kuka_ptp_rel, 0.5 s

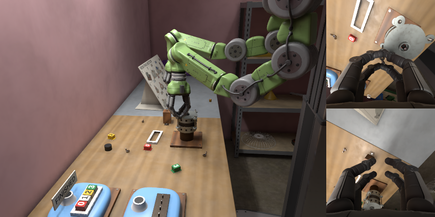R joints 5 -7 72 40 131 133 -91, 528 -237 175, 0 0 -100, -80 -60 0, 19, tips 19 -17 146, 18 18 146, -18 18 147, -18 -18 147. L joints -26 -8 43 79 103 160 164, 440 55 148, 1 12 -99, -85 -53 -7, 0, tips 19 8 146, 18 -1 140, -18 -4 145, -18 4 145. Torso joints 800. Base. Camera 214 987 563, 28 -89 -37, -96 -28 -4

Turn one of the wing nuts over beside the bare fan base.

R: PTP_REL {A1 -0.02, A2 -0.17, A3 0.17, A4 0.08, A5 -0.07, A6 0.09, A7 -0.04}
R: GRIP(19.3)
L: PTP_REL {A1 0.04, A2 -1.38, A3 3.88, A4 -1.74, A5 -2.26, A6 2.41, A7 -2.35}
L: GRIP(0.6)
L: SET_index({index_x 0.0, index_y -0.8, index_z 2.7})
